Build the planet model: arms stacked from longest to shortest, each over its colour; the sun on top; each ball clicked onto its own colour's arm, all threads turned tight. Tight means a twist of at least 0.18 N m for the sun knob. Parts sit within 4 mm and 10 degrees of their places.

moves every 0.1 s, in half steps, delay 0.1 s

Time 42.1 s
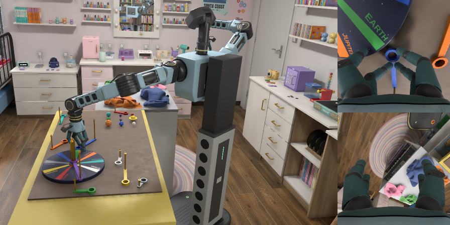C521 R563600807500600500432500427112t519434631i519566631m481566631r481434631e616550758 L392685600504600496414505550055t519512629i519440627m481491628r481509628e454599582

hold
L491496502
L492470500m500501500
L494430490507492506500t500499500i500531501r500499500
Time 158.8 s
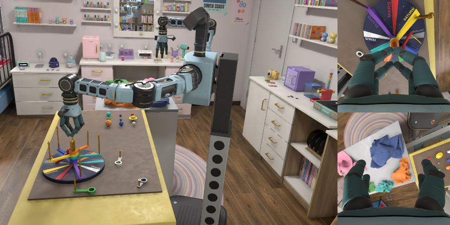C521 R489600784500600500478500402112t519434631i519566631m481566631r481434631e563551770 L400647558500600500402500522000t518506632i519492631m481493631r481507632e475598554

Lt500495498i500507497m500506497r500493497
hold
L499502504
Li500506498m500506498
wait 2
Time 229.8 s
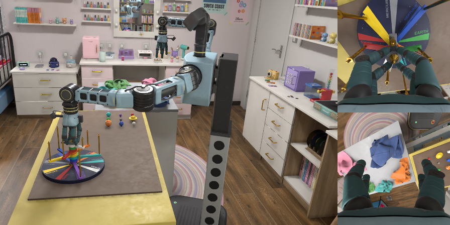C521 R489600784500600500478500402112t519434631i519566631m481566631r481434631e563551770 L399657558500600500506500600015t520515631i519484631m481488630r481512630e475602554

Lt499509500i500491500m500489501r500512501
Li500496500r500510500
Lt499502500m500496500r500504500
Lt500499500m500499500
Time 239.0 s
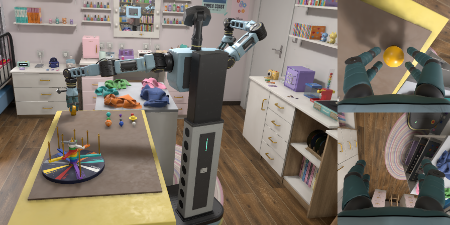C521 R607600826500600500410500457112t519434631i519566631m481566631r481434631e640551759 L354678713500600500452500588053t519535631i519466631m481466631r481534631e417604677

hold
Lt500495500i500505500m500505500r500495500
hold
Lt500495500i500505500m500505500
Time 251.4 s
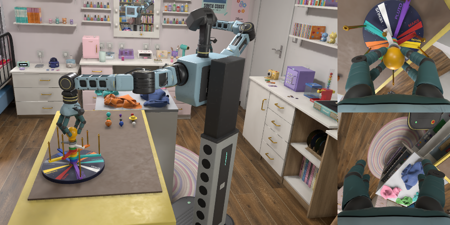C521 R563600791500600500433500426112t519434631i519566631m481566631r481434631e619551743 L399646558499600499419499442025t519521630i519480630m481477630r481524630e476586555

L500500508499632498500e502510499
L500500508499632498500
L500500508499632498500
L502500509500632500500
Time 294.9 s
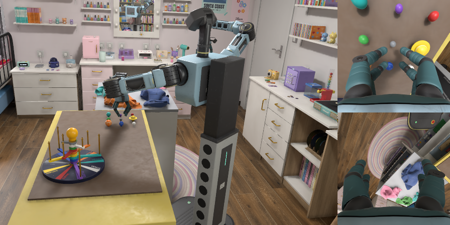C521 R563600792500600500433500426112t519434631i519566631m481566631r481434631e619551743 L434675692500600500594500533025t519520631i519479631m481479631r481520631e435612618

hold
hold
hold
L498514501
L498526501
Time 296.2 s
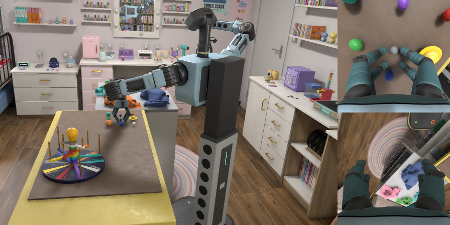C521 R563600792500600500433500426112t519434631i519566631m481566631r481434631e620551742 L433685692500600500594500533025t519520631i519479631m481479631r481520631e436616619

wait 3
Lt500494500i500506500m500505500r500495500
hold
Lt500494500i500506500m500505500
Lt500494500i500506500m500505500r500495500
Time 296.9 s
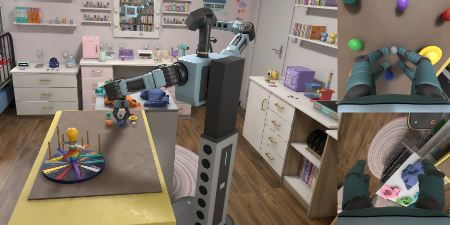C521 R563600792500600500433500426112t519434631i519566631m481566631r481434631e619551743 L433685692500600500594500533015t519515631i519484631m481484631r481516631e436616619

Lt500499500i500501500m500505500r500495500
Lm500505500
Lm500505500r500495500
Lm500505500r500495500
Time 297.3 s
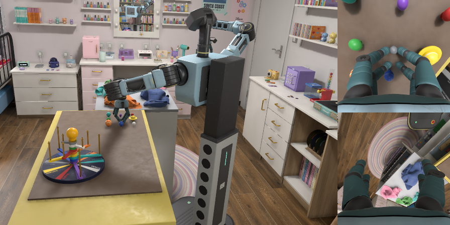C521 R563600792500600500433500426112t519434631i519566631m481566631r481434631e619551742 L433685692500600500594500533014t519515632i519484632m481489631r481511631e436616619

Lm500505500r500495500
Lm500505500r500495500
Lt500497499i500504499m500502499r500498499
Lt500494498i500509497m500506497r500494497
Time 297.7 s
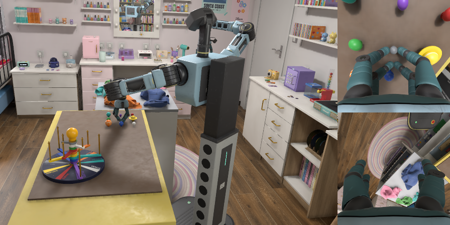C521 R563600792500600500433500426112t519434631i519566631m481566631r481434631e619551742 L433685692500600500594500533014t519514632i519484632m481493631r481507631e436616619

Lt500491496i500514494m500510494r500490494
hold
Lt500492497i500513495
L499502504m500509496r500491496
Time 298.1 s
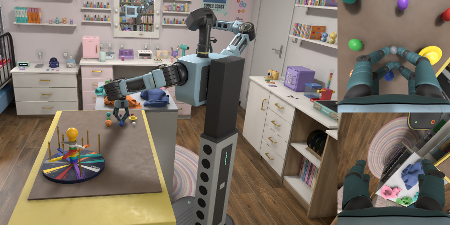C521 R563600792500600500433500426112t519434631i519566631m481566631r481434631e619551743 L433685692500600500594500533011t519513631i519486631m481494630r481506630e436616619

hold
hold
hold
L500502502
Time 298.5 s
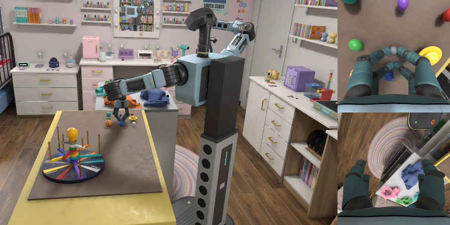C521 R563600792500600500433500426112t519434631i519566631m481566631r481434631e619551743 L433685692500600500594500533011t519513631i519486631m481494630r481506630e436616619

L500490502
L498470500500498500500
L493442494500490500500
L484418481500474500500
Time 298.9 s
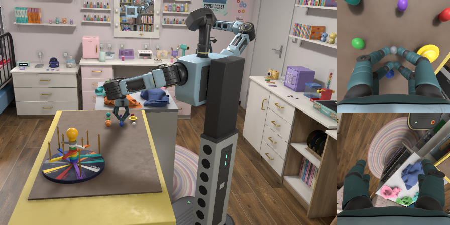C521 R563600792500600500433500426112t519434631i519566631m481566631r481434631e619551743 L433680692500600500594500535011t519513631i519486631m481494630r481506630e436614617

L470414463500454500500
L457428441498432500500
L449448427498416500500
L444462420498406500500
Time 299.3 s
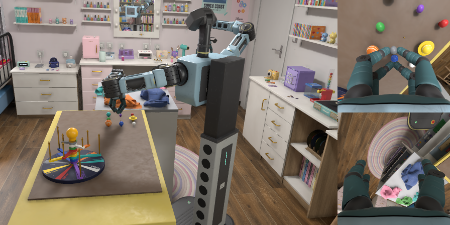C521 R563600792500600500433500426112t519434631i519566631m481566631r481434631e619551743 L426667682500600501575500566011t519513631i519486631m481494630r481506630e435609608

L445470416498404500500
L446474414500404500500
L446476412500404500500
L447480410498404500500
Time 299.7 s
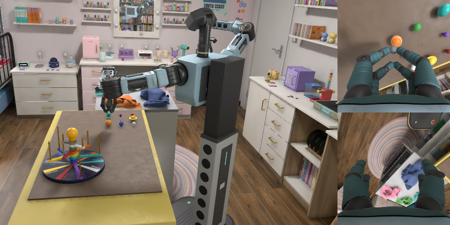C521 R563600792500600500433500426112t519434631i519566631m481566631r481434631e619551743 L417662667500600501526499597010t519513631i519486631m481494630r481506630e438605594

L447480410498404500500
L449482408498404500500
L450480407498404500500
L453480403498404500500
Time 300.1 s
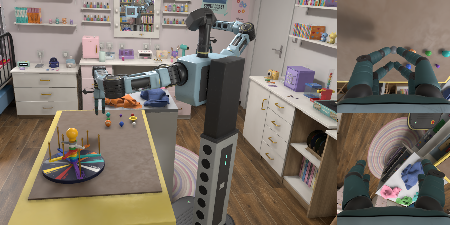C521 R563600792500600500433500426112t519434631i519566631m481566631r481434631e619551743 L407658650500600501467499595010t519513631i519486631m481494630r481506630e442600584

L455480402498404500500
L456480400500404500500
L458480400500404500500
L458480398498404500500
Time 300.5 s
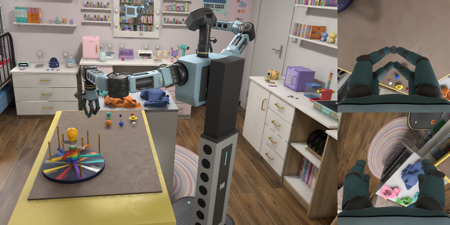C521 R563600792500600500433500426112t519434631i519566631m481566631r481434631e619551743 L399654632500600501420499560010t519513631i519486631m481494630r481506630e448596575

L462480399498404500500
L463482395498404500500
L465482394498404500500
L467480395498404500500
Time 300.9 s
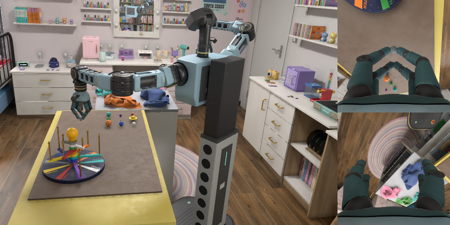C521 R563600792500600500433500426112t519434631i519566631m481566631r481434631e619551743 L393651613500600501400500505010t519513631i519486631m481494630r481506630e454592569

L469480395498404500500
L472480394498404500500e521490481
L474480392498404500500e519496484
L477480391498404501500
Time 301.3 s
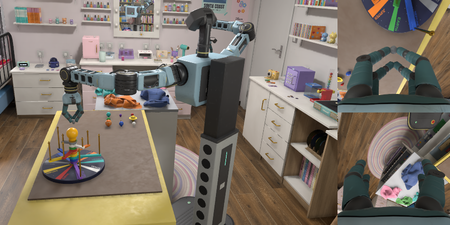C521 R563600792500600500433500426112t519434631i519566631m481566631r481434631e619551743 L387647594501600501414501448010t519513631i519486631m481494630r481506630e457590566

L478480391498404501500
L480480392498404500500
L484482395498406500500
L485484399498410500500
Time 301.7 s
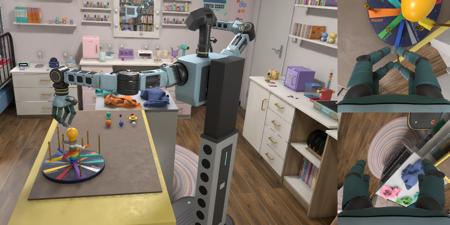C521 R563600792500600500433500426112t519434631i519566631m481566631r481434631e619551743 L383643574500600501458501409010t519513631i519486631m481494630r481506630e459590564

L489488413498424501500
L494494436498442501500
L496498460498464501500
L499500481498480500500
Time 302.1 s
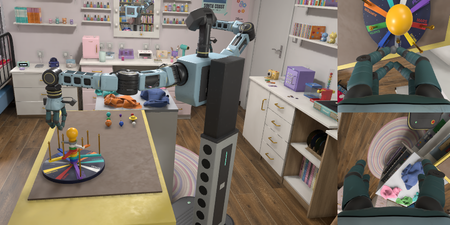C521 R563600791500600500433500426112t519434631i519566631m481566631r481434631e619551743 L382642560500600500496500400010t519513631i519486631m481494630r481506630e458590565

L500500494
hold
hold
hold
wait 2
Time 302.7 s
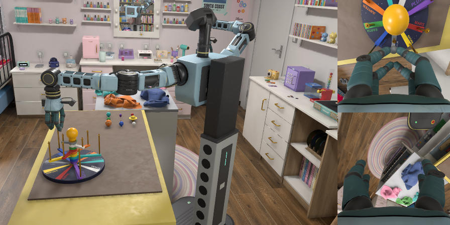C521 R563600792500600500433500426112t519434631i519566631m481566631r481434631e619551743 L382642559500600500499500400010t519513631i519486631m481494630r481506630e458590565

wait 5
L501498504
hold
hold
L501500504
hold
L501502504
L506506501505500497500
L511512499509500496500
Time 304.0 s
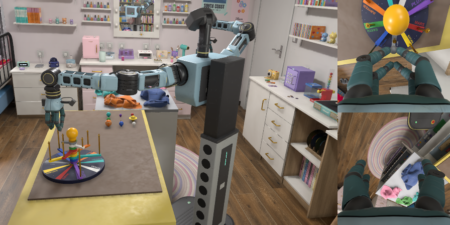C521 R563600792500600500433500426112t519434631i519566631m481566631r481434631e619551743 L382642559500600500499500400010t519513631i519486631m481494630r481506630e458590565

L513516499509500496500
L510516501507500496500
L506514501
L503514503
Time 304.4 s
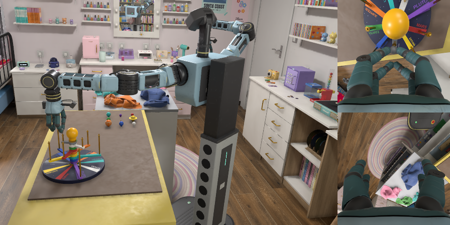C521 R563600791500600500433500426112t519434631i519566631m481566631r481434631e619551743 L384644559503600505499505400010t519513631i519486631m481494630r481506630e458590565

hold
hold
hold
hold
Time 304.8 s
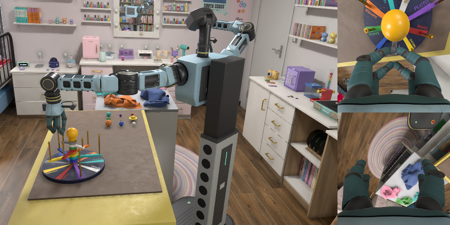C521 R563600792500600500433500426112t519434631i519566631m481566631r481434631e619551743 L384646559503600506499506400010t519513631i519486631m481494630r481506630e458590565

L497506505490500489500t500486495i500523489m500519490r500481490
L494512507483500477500t500477489i500535478m500530479r500470479
L492516508477500469500t500474485i500540471m500535472r500465472
L491518510477500467500t500477486i500538474m500532475r500468475
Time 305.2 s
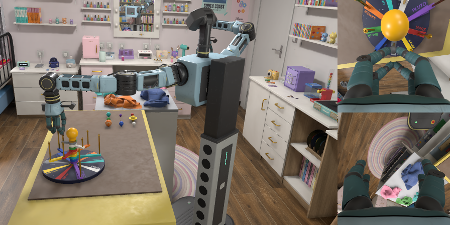C521 R563600792500600500433500426112t519434631i519566631m481566631r481434631e619551743 L383646559511599500499500400008t519511631i519487631m481495630r481505630e451593571

L496522509483500477500t500481490i500532480m500528481r500472481
L499524506t500485493i500527485m500523486r500477486
L499528504497500497500t500487495i500521490m500517490r500483490
L498530501t500489496i500514494m500512494r500488494
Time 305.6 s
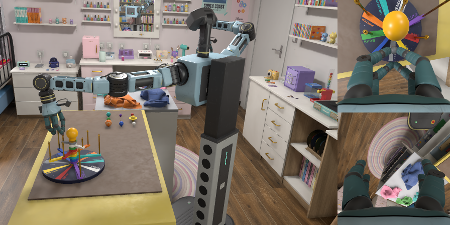C521 R563600792500600500433500426112t519434631i519566631m481566631r481434631e619551743 L384648559524597492499492400008t519513630i519489630m481495630r481505630e445597579

L496530501
L494530500t500486495i500515494m500514493r500486493
Li500516494m500515492r500485492
L497506503t500487495i500517493m500517491r500483491
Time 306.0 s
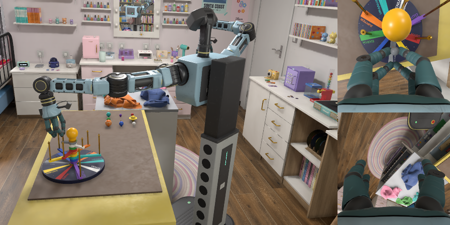C521 R562600791500600500433500426112t519434631i519566631m481566631r481434631e619551743 L383652559524597492499492400005t519511630i519490629m481495630r481505630e445598580

L503492505i500517492m500518490r500482490
L505484505t500488495i500517492m500519490r500481490
L505480503i500518491m500520489r500480489
L505480503t500486493i500520489m500521487r500479487
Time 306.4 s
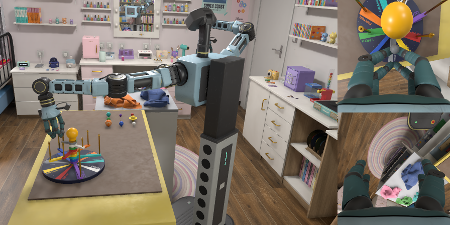C521 R563600791500600500433500426112t519434631i519566631m481566631r481434631e620551743 L382651559523597491499491400003t519510630i519491630m481495630r481505630e445597579

L505482505t500486493i500522487m500523486r500478486
Lt500487494i500521488m500524486r500476486
Lt500488494m500525485r500475485
L505500505t500501503i500497504m500501501r500499501
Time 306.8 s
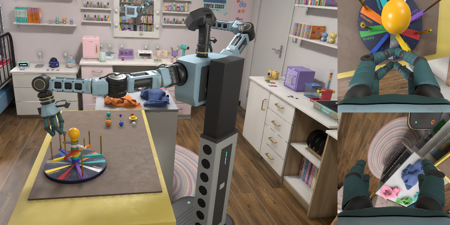C521 R563600792500600500433500426112t519434631i519566631m481566631r481434631e620551743 L382648559523597492499492400000t518506629i519497627m481495630r481505630e445597579

hold
Lt500499502i500499503
Lt500497500i500502501
Lt501500500i500499501m500499500r500501500
Lt501507500i500492500m500492500r500508500
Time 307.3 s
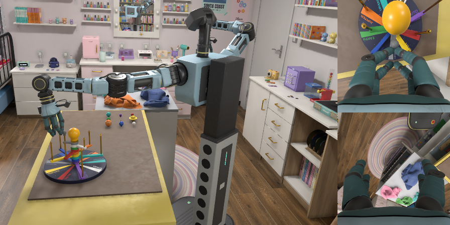C521 R563600792500600500433500426112t519434631i519566631m481566631r481434631e620551743 L382648559523597491499491400000t518507632i519494632m481493632r481507632e445597579

Lt501511499i500488499m500488499r500512499
Lt500511499i500489499
Lt500507499
Lt500503500
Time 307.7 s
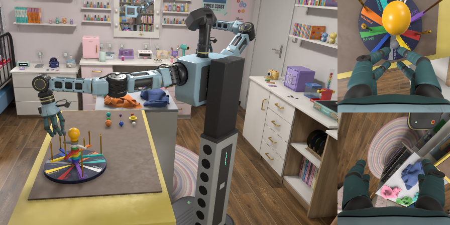C521 R563600792500600500433500426112t519434631i519566631m481566631r481434631e620551743 L383648559523597491499491400019t519518631i519483631m481483631r481517631e445597579

hold
hold
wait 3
L503496503
L503480503
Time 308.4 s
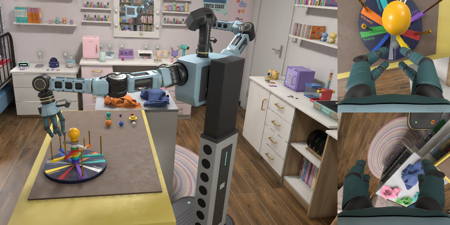C521 R563600792500600500433500426112t519434631i519566631m481566631r481434631e619551743 L383648559523597491499491400022t519520631i519481631m481481631r481519631e445597579

L503462505
L503450505
L503450505
L503464505
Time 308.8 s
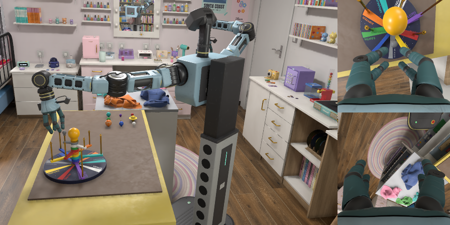C521 R563600792500600500433500426112t519434631i519566631m481566631r481434631e619551743 L383642559523597492499492400022t519520631i519481631m481481631r481519631e445595580

hold
hold
hold
hold
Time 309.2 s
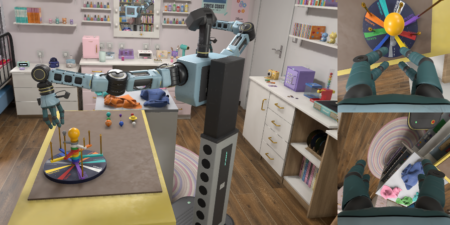C521 R563600792500600500433500426112t519434631i519566631m481566631r481434631e619551743 L383638559523597492499492400022t519520631i519481631m481481631r481519631e444594580

hold
L505502505
hold
hold
hold
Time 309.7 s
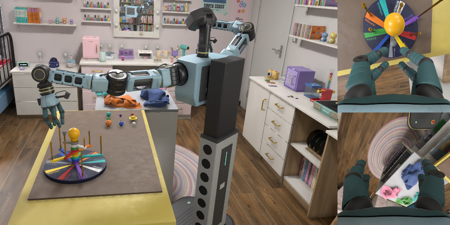C521 R563600792500600500433500426112t519434631i519566631m481566631r481434631e619551743 L383639559523597491499491400022t519520631i519481631m481481631r481519631e445594580

B499501499
B492505490
B480514475
L506500500 B470521462
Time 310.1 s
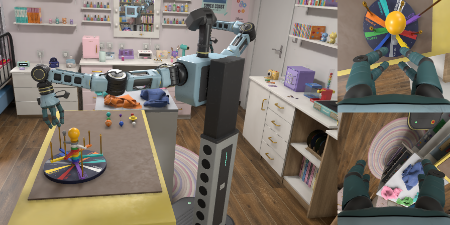C521 R568600788500600499430500428112t519434631i519566631m481566631r481434631e624551736 L380638562523597490496491400022t519520631i519481631m481481631r481519631e443594579

B467523459
B473519466
B486510482
hold
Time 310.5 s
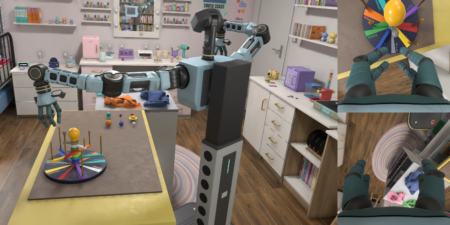C521 R585599769500600501424500435112t519434631i519566631m481566631r481434631e634551716 L377639562522597489486492401022t519520631i519481631m481481631r481519631e440594577

hold
hold
hold
hold
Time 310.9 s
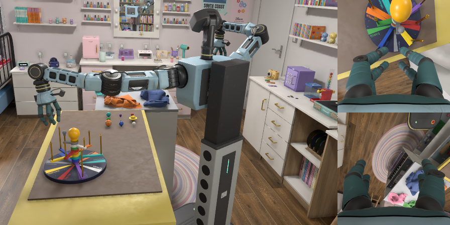C521 R584600773500600500424500435112t519434631i519566631m481566631r481434631e634551716 L376638565522597488486491401022t519520631i519481631m481481631r481519631e440594577

hold
hold
hold
hold
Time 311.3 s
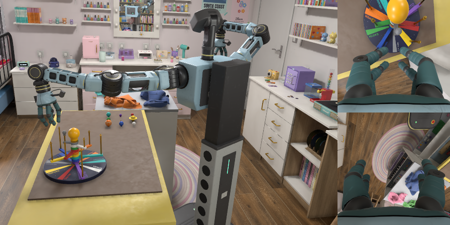C521 R584600773500600500424500435112t519434631i519566631m481566631r481434631e634551717 L376639565522597488486491401022t519520631i519481631m481481631r481519631e440594577

hold
L511504513502512499500
L519508530506528500500i500499500m500499500r500501500
L533514550513552497500
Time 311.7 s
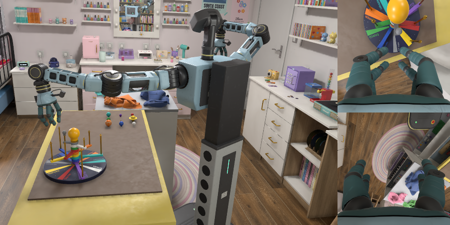C521 R584600772500600500424500435112t519434631i519566631m481566631r481434631e634551716 L377639566522597488480493402023t519520631i519481631m481481631r481519631e441594574

L545518565517570496500
L557522577520584493500
L561524584522590493500
L561524586522592493500
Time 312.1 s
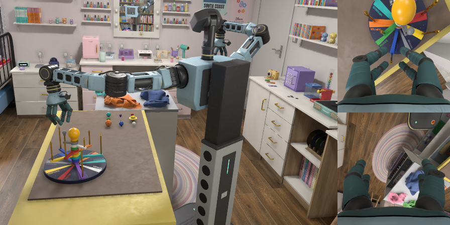C521 R584600772500600500424500435112t519434631i519566631m481566631r481434631e634551716 L385643578519598489438503422023t519520631i519480631m481480631r481520631e448591564

L558524587522594493500t500501500i500499500m500499500r500501500
L558526587522594493500
L558526587520596493500
L558524587520596495500
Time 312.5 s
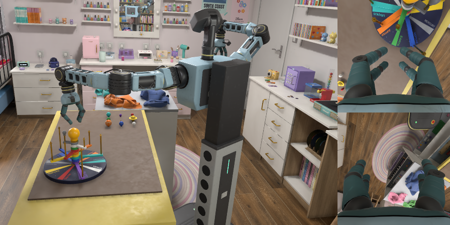C521 R584600772500600500424500435112t519434631i519566631m481566631r481434631e634551716 L396647592516598491406512469025t519521631i519479631m481479631r481521631e452588560

L558524587520596495500e506502493
L558526587518596494500e503506497
L558526587517596496500e500508498
L559524585517596496500
